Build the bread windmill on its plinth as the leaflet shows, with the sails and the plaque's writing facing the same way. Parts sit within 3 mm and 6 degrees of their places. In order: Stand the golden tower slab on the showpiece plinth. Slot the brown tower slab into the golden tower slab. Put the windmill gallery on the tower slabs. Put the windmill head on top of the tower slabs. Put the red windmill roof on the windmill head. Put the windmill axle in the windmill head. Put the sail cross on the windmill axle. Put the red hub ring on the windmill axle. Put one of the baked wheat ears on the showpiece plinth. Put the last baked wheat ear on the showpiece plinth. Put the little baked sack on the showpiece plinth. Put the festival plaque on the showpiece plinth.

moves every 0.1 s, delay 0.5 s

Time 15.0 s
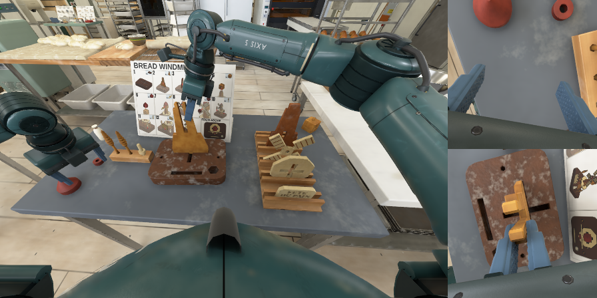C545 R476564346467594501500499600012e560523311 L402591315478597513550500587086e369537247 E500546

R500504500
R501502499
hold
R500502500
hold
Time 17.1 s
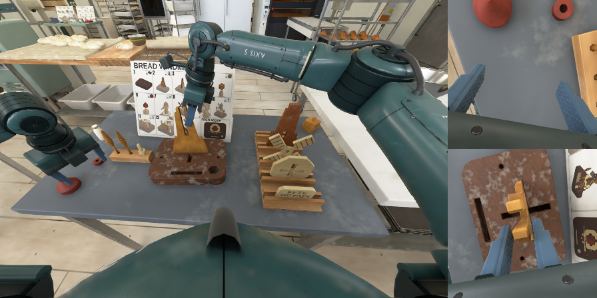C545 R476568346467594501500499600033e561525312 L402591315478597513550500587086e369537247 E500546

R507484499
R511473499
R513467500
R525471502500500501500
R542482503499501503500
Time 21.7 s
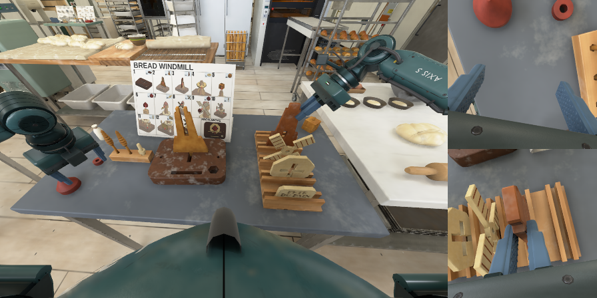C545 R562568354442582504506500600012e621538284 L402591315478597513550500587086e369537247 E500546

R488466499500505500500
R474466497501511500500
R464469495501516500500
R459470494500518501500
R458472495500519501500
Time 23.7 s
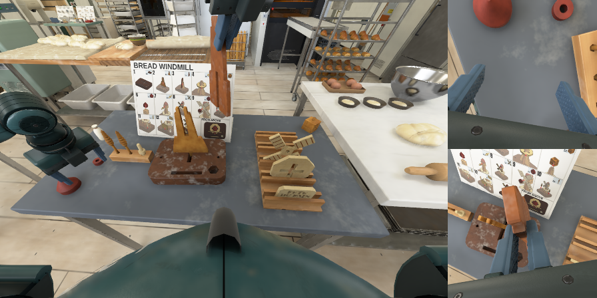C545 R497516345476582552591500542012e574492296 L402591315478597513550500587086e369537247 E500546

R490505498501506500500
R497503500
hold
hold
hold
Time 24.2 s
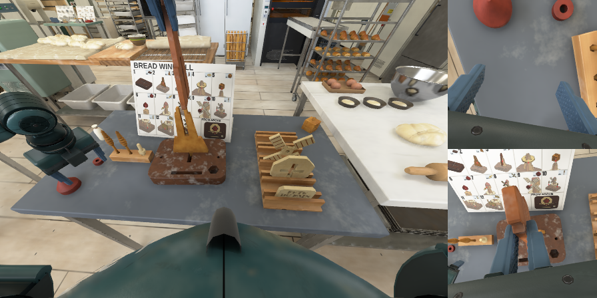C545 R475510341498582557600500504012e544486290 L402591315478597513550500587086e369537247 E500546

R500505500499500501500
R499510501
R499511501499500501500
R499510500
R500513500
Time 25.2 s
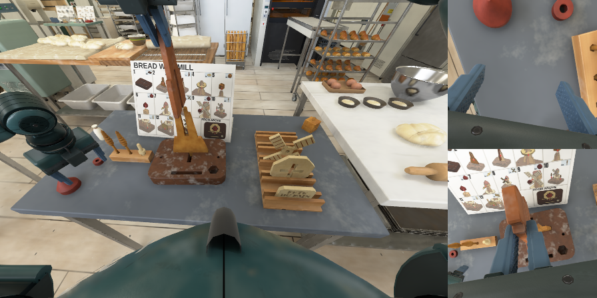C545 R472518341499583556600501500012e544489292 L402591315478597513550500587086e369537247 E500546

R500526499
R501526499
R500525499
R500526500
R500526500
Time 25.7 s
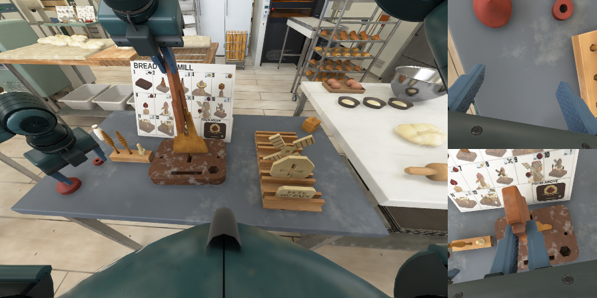C545 R472531341499583556600501500012e546492296 L402591315478597513550500587086e369537247 E500546

R500526499
R500525499
R500525499
R500524499
R500520499
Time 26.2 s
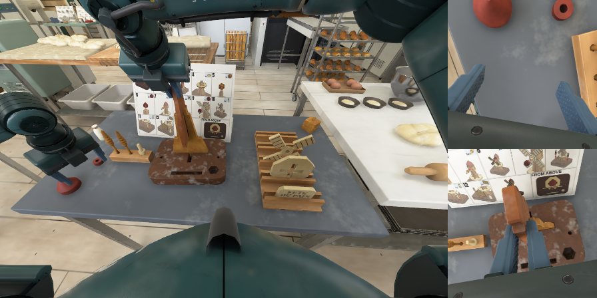C545 R472546341499582557600501500012e547497299 L402591315478597513550500587086e369537247 E500546

R500511499
hold
R500500499
hold
hold
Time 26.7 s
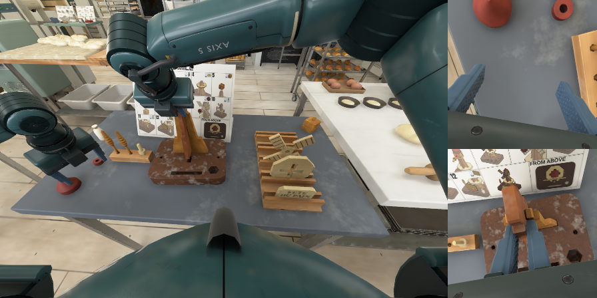C545 R472559341499582557600501500012e546501302 L402591315478597513550500587086e369537247 E500546

R500499499498500500500
R500500500498501499500
R500502500
R500504499
R500505499
R500506499
R500506499
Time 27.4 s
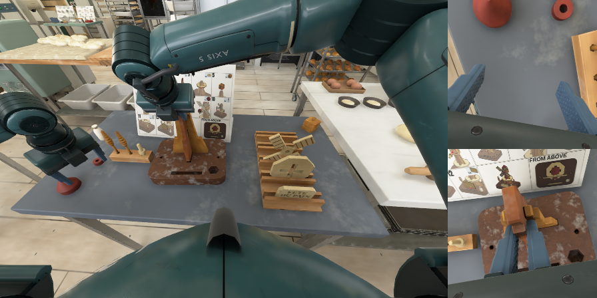C545 R472560342500583556600501500012e545502302 L402591315478597513550500587086e369537247 E500546

R500506499
R500505499
R500505499
R500505499
R500505499
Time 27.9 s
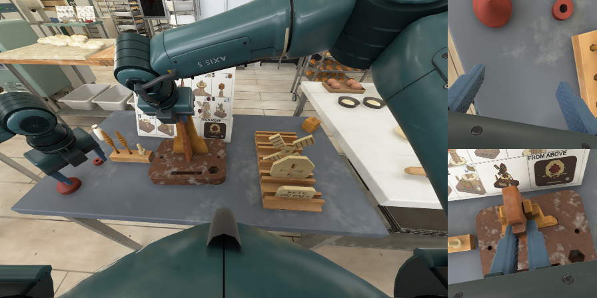C545 R472563342500583556600500499012e545503303 L402591315478597513550500587086e369537247 E500546

R500505499
R500505499
R500504499
hold
hold
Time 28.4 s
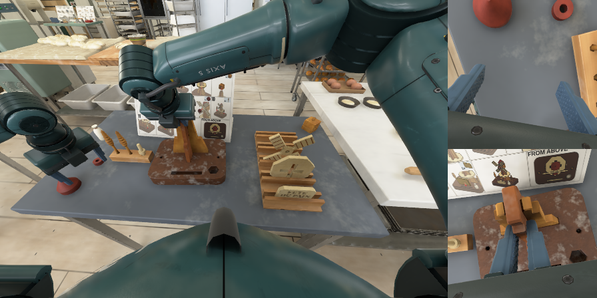C545 R472566342500582557600500499012e544504303 L402591315478597513550500587086e369537247 E500546

R500500500500500500500
hold
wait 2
R500500500500500500518
hold
hold
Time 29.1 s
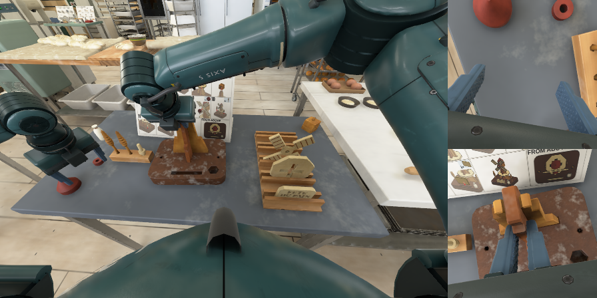C545 R472567342500582557600500499012e544505303 L402591315478597513550500587086e369537247 E500546

hold
R500499499
R500492494499500500500
R501484488498500500500
R501476483
R503473480498498499500
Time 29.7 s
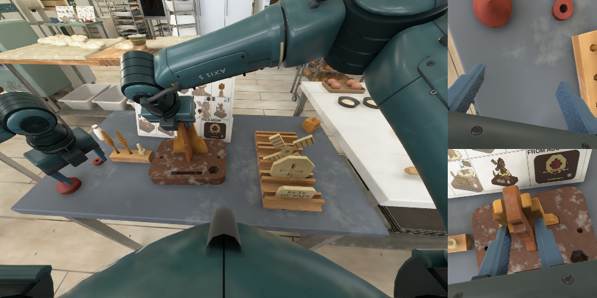C545 R472567342500582557600500499030e544505303 L402591315478597513550500587086e369537247 E500546

R513484482493492494500
R524499487488486488500
R530509491485483485500
R531512492484482485500
R532512493484482485500
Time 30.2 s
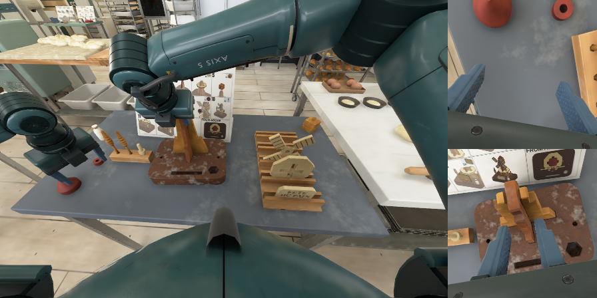C545 R473559336500583555600500500030e546500301 L402591315478597513550500587086e369537247 E500546

R533511493484482485500
R533511493484482485500
R533511492484482484500
R533511493484482484500
R533510494484482484500
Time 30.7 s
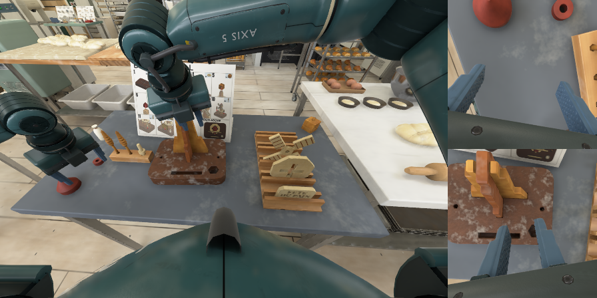C545 R487560329508594534593481531030e557502304 L402591315478597513550500587086e369537247 E500546

R533510494484482484500e504501500
R533510493484482485500e500489495
R533508494484482485500e498486494
R534508494484481485500e496489495
R533509495484482485500e497494497
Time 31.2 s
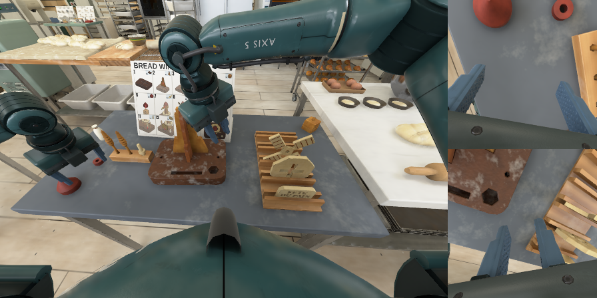C545 R505566325528595511569472567030e563507306 L402591315478597513550500587086e369537247 E500546

R533508495485482485500e494494497
R531508496486483486500e496497498
R529508497487485488500e500503501
R524511498492491492500
R518512498496496496500
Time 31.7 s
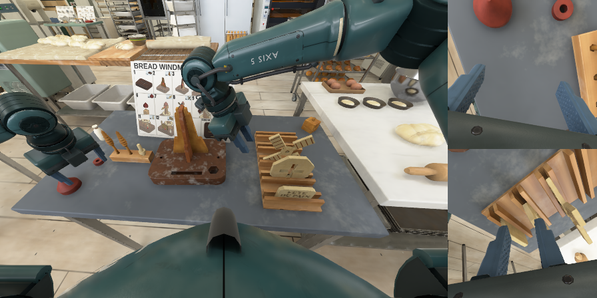C545 R524572322553585498533482593030e563502304 L402591315478597513550500587086e369537247 E500546

R509508499
hold
R500500500
hold
R501501500501500500510
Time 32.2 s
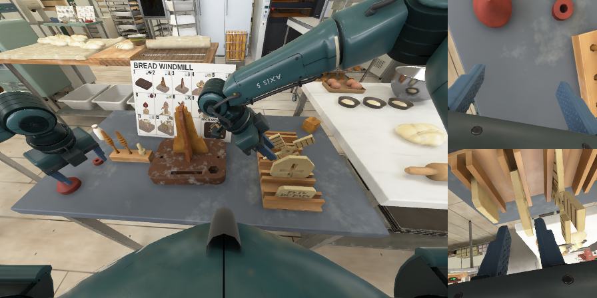C545 R539577320570571496506499600030e564503304 L402591315478597513550500587086e369537247 E500546

R506506501501501500500
R512512501
R515515500
R516516499
R515515499
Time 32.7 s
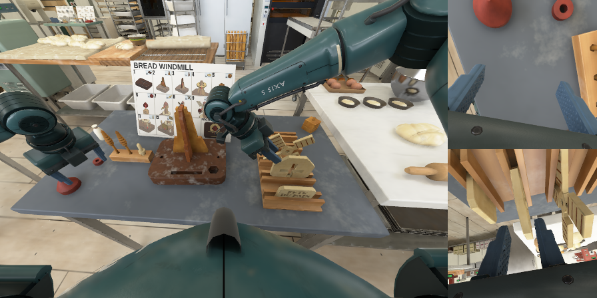C545 R540578320571571496505499600034e564503304 L402591315478597513550500587086e369537247 E500546

R513513499
R507507499
R502502500
hold
hold
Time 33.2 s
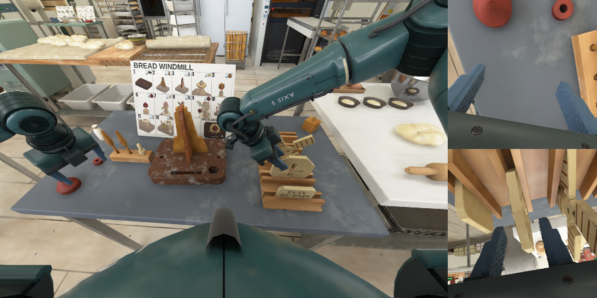C545 R548586320571571496506499600040e569507306 L402591315478597513550500587086e369537247 E500546

R500500500500500500460
hold
hold
hold
hold
hold
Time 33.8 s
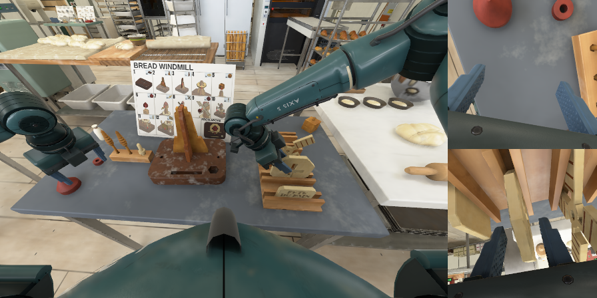C545 R550588320571571496506499600036e571508306 L402591315478597513550500587086e369537247 E500546

R500498500
R500489500
R500477500
R498469501500502501500
R494465501500504503500
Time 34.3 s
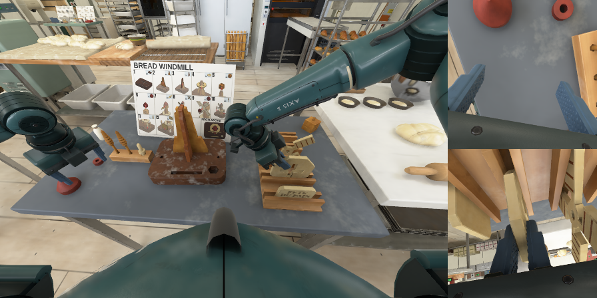C545 R550588320571571496506499600012e571508306 L402591315478597513550500587086e369537247 E500546

R482466502500509509500
R470469502501515515500e503488493
R464470503501519518500e502490494
R462471503501520520500e502494496
R462472504501521521500e504496496
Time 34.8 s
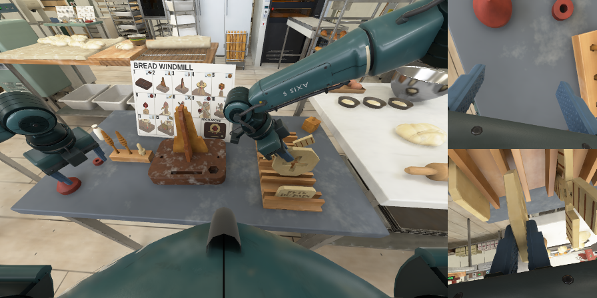C545 R549575320569573494509499600012e574501302 L402591315478597513550500587086e369537247 E500546

R463474504501521520500e505497497
R465476504500521521500e508498497
R469480503500520521500
R474483503501520521500
R478486503501521521500
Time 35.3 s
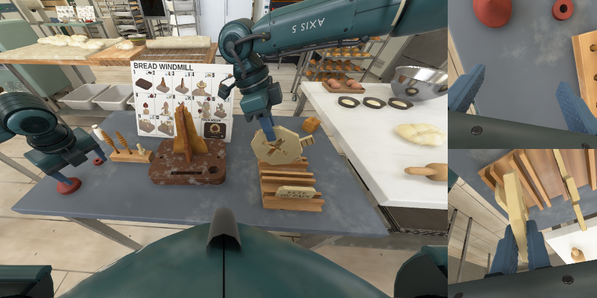C545 R530559321534591477542507591012e576497299 L402591315478597513550500587086e369537247 E500546

R481489502501521520500
R483491502501521521500
R485492502501520521500
R488492502500520521500
R488492503500520521500
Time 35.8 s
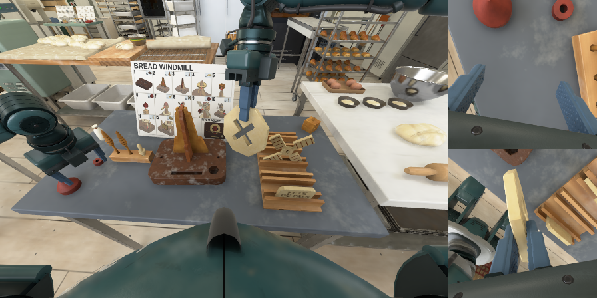C545 R514548323486596474567528569012e584497297 L402591315478597513550500587086e369537247 E500546

R488492503501521521500e527507485
R488493504501520520500e524506484
R487493505501520520500e520506486
R486495507501520520500e515504489
R486497507501519519500e508498491
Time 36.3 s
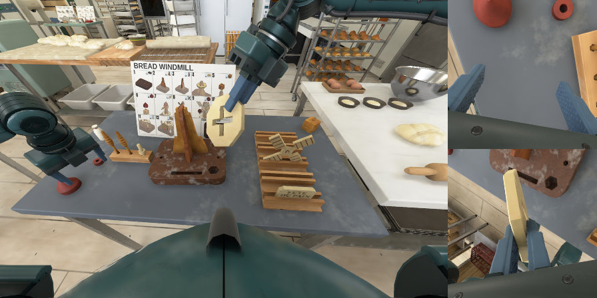C545 R505543325442581490572556541012e600502291 L402591315478597513550500587086e369537247 E500546

R486499507501517518500e500490493
R485501507501515516500
R485503507501514514500
R485504507500513514500
R486504508500513514500
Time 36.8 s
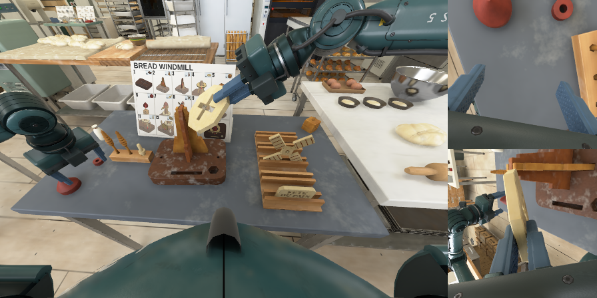C545 R498540328418554518557581516012e609504284 L402591315478597513550500587086e369537247 E500546

R485504510501514514500e458478507
R484505511502515514500e463495517
R483507511501516515500e470512527
R482508511501516517500e474527535
R483509510501515516500e478538537
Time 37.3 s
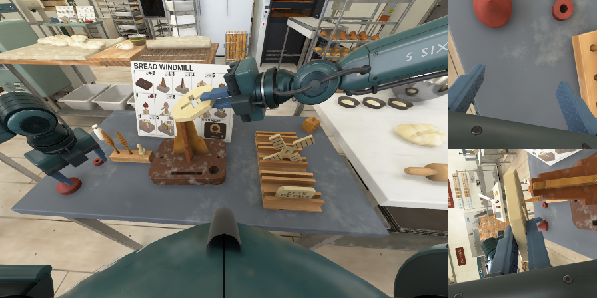C545 R490542332414529541534594504012e595488283 L402592315478597513550500587086e369537247 E500546

R487511507501512512500e485539531
R493512505501507507500
R498508502501503504500
hold
hold
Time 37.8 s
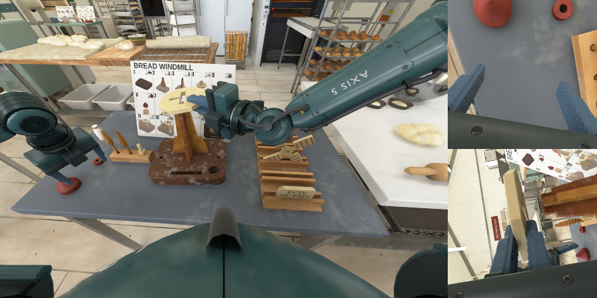C545 R481547338425505566507600500012e579496298 L402591315478597513550500587086e369537247 E500546

hold
R497503503
R495507505
R496510504
R499511501
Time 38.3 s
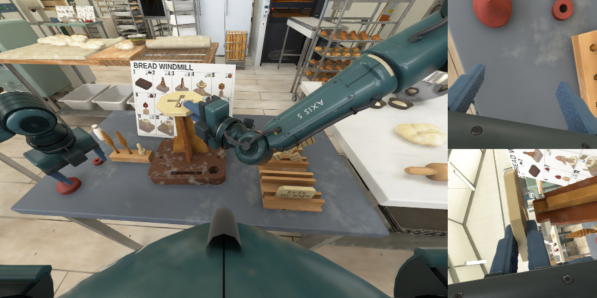C545 R479550339429500571500600500012e576504303 L402591315478597513550500587086e369537247 E500546

R500516500e501518508
R500521499e504527510
R500525500e506531510
R500527500e505536508
R500528499e506537507
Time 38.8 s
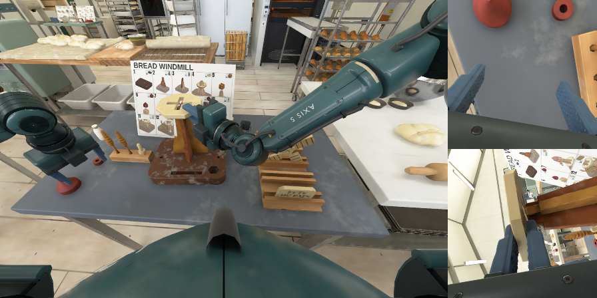C545 R477554341429500571500600500012e574508305 L402591315478597513550500587086e369537247 E500546

R500527499e507536505
R500525499e504531503
R500522499500499500500e500522501
R500512500e498510501 Le500501500
hold
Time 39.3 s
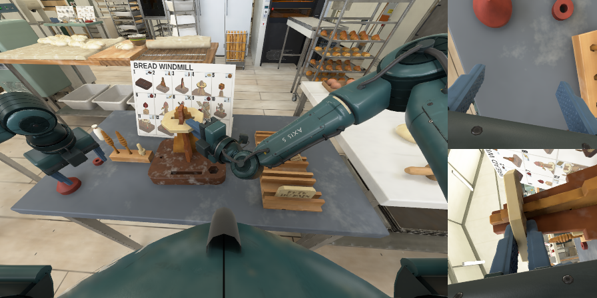C545 R477568341429500571500600500012e576525310 L402591315478597513550500587086e369537247 E500546

R499500499
hold
hold
R500499500
R500500500
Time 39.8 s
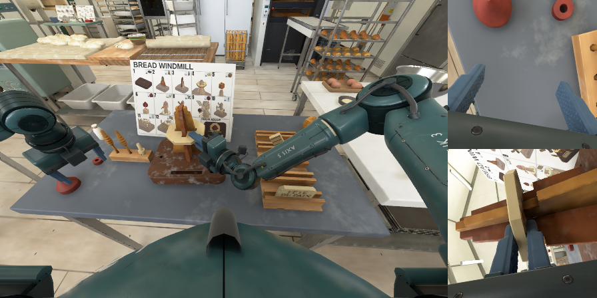C545 R478578341429500570500600500012e577535311 L402591315478597513550500587086e369537247 E500546

R500503500
R500505500e503510500
R499505500
R499505500
R499506499e501511499
R499506499e504511499
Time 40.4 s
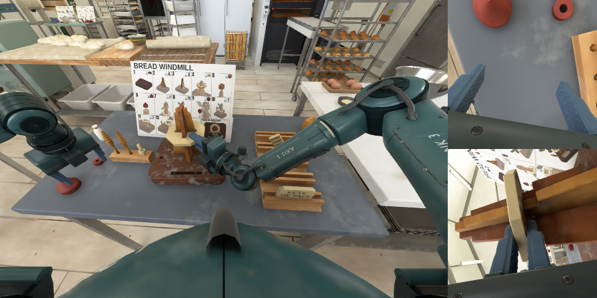C545 R478578341429500571500600500012e577536311 L402591315478597513550500587086e369537247 E500546

R500505500
hold
hold
hold
R500500500500500500514
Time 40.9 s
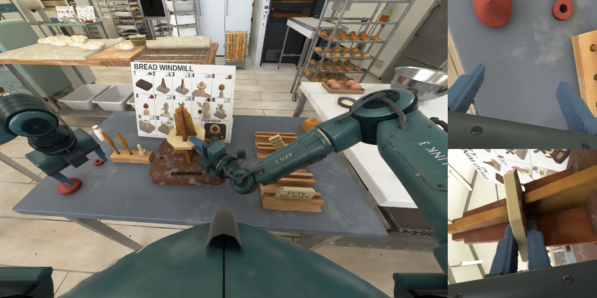C545 R477582341429500571500600500012e578542311 L402592315478597513550500587086e369538247 E500546

R500500500500500500512
hold
hold
R501500500
R507500493
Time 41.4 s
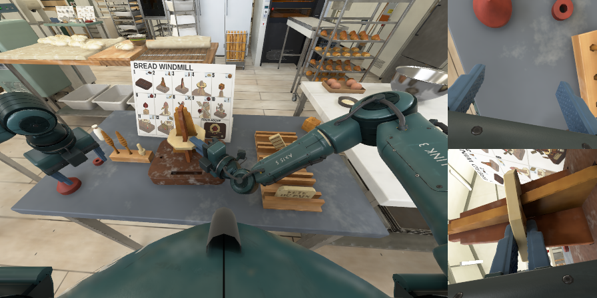C545 R478582341429500571500600500018e578542311 L402591315478597513550500587086e369537247 E500546

R515499485
R524495481502499498500e527503491
R531488481505498495500e540497486
R535475488510496490500e549485479
R536463498516494484500e555473470
R539459504518493481500e559470459
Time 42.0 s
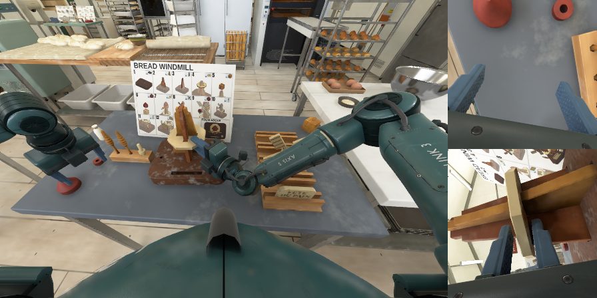C545 R481582337429500571500600500024e582542310 L402591315478597513550500587086e369537247 E500546

R541462506517493479500e553470452
R545470511516493477500e549476446
R549482516514493476500e540483446
R552494521512494476500e529487453
R553505524509496476500
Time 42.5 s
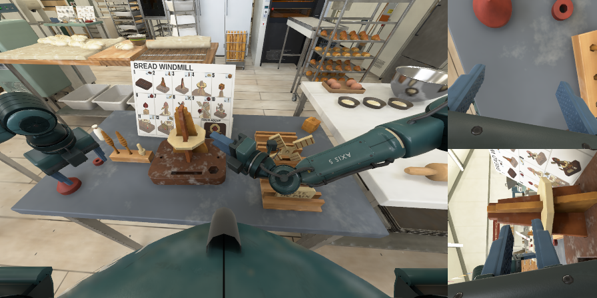C545 R500567333424503565522595522024e609533296 L402591315478597513550500587086e369537247 E500546

R553512527507497476500
R553516528506497476500
R551518527506498477500e506504488
R552517528506498477500e504511494
R552518528504498478500e503509497
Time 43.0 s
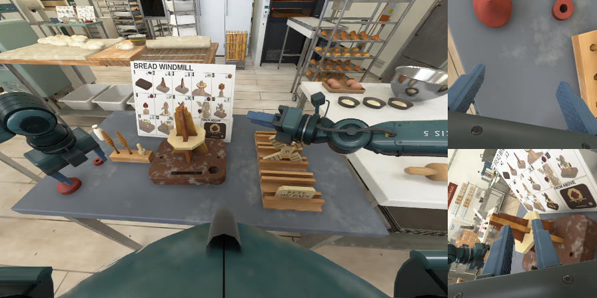C545 R527559342422522559556568548024e628523269 L402591315478597513550500587086e369537247 E500546

R553519528502498479500e500504502
R552518528500499480500
R552519527498499481500
R552520527495499483500
R553521526493499484500
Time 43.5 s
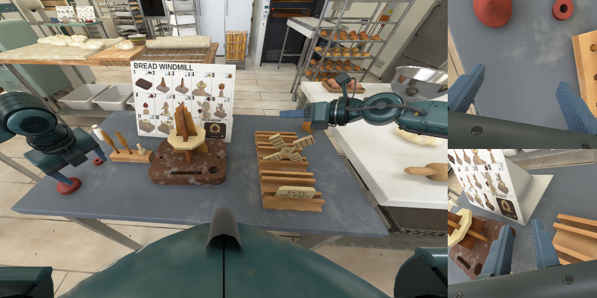C545 R557568357435548559576532557024e632527263 L402591315478597513550500587086e369537247 E500546

R552521526492499485500
R551521525490500486500
R548521525490500487500
R542520523492500488500
R524519518495501492500
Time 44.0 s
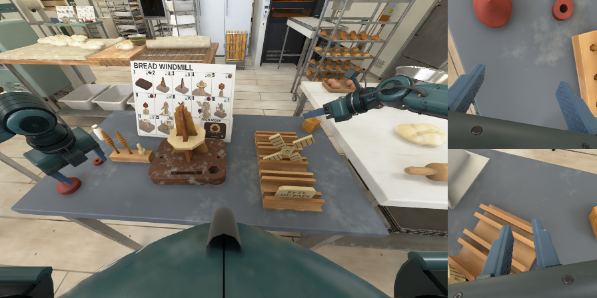C545 R586579372453570554581509558024e628527271 L402591315478597513550500587086e369537247 E500546

R508518513498501496500
R500512507
hold
hold
hold
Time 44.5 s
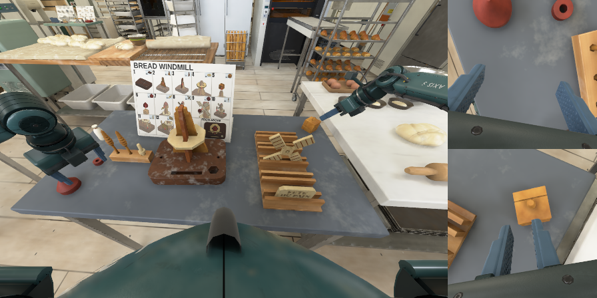C545 R609590384470586541581501558024e616531288 L402591315478597513550500587086e369537247 E500546

R500500500500500500540
R500500500500500500540
R500500500500500500540
R500500500500500500540
R500500500500500500539
hold
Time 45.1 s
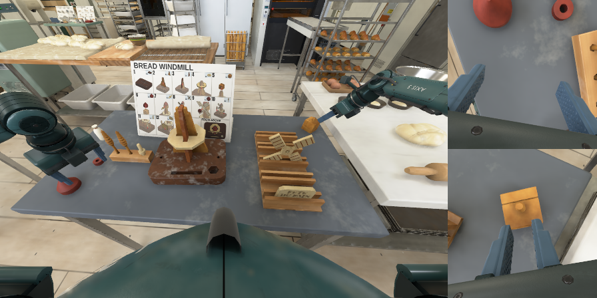C545 R609593386471586541581500558024e615532290 L402591315478597513550500587086e369537247 E500546

hold
hold
hold
hold
R500501501
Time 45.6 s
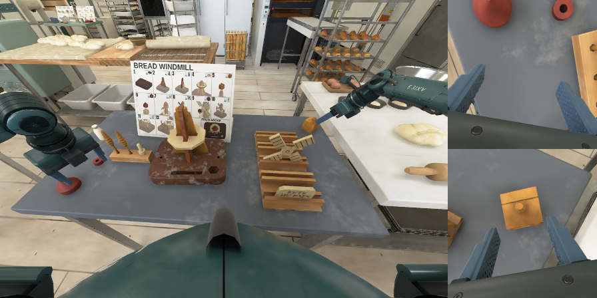C545 R609593386471587541581500558066e615532290 L402591315478597513550500587086e369537247 E500546

R499505504
R496511507
R494515509
R494518509
R494518508
R494518508
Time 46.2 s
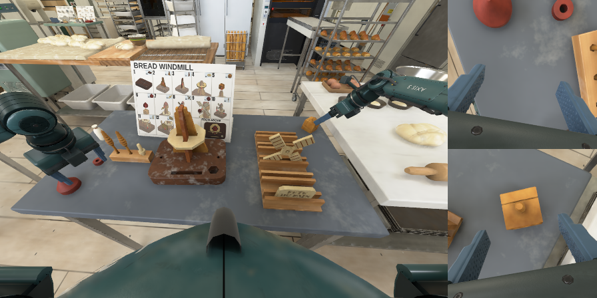C545 R609593386471586541581500558082e614533291 L402591315478597513550500587086e369537247 E500546

R494516508
R495514507
R497509504
hold
hold
